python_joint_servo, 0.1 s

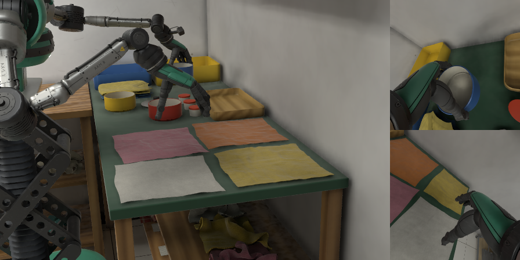R joints -1 46 16 124 45 -82 15, 442 -362 170, 0 0 -100, 100 0 0, 96, tips 15 -12 123, 21 106 124, 4 106 125, -13 107 122, -28 104 102. L joints 59 61 -59 76 44 -63 60, 591 484 110, 0 -2 -100, -77 -64 1, 96, tips 15 19 119, 21 -114 120, 4 -111 124, -13 -107 121, -28 -103 103. Torso joints 284. Base. Camera 227 -1599 533, 19 93 -31, 98 -21 -4
right.servo_j([-0.011, 0.811, 0.273, 2.161, 0.780, -1.432, 0.255])
right.gripper.move(0.096)
right.move_thumb(0.015, -0.012, 0.123)
right.move_index(0.021, 0.106, 0.124)
right.move_middle(0.004, 0.106, 0.125)
right.move_ring(-0.013, 0.107, 0.122)
right.move_little(-0.028, 0.104, 0.102)
left.servo_j([1.032, 1.071, -1.027, 1.330, 0.763, -1.106, 1.046])
left.gripper.move(0.096)
left.move_thumb(0.015, 0.019, 0.119)
left.move_index(0.021, -0.114, 0.120)
left.move_middle(0.004, -0.111, 0.124)
left.move_ring(-0.013, -0.107, 0.121)
left.move_little(-0.028, -0.103, 0.103)
torso.move(0.284)
base.move(0.000, 0.000, 0.000)

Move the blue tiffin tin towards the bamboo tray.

right.servo_j([-0.012, 0.811, 0.274, 2.161, 0.781, -1.432, 0.254])
left.servo_j([1.048, 1.006, -1.023, 1.172, 0.755, -1.044, 0.981])
left.move_thumb(0.012, 0.011, 0.121)
left.move_index(0.019, -0.104, 0.124)
left.move_middle(0.005, -0.104, 0.125)
left.move_ring(-0.011, -0.101, 0.123)
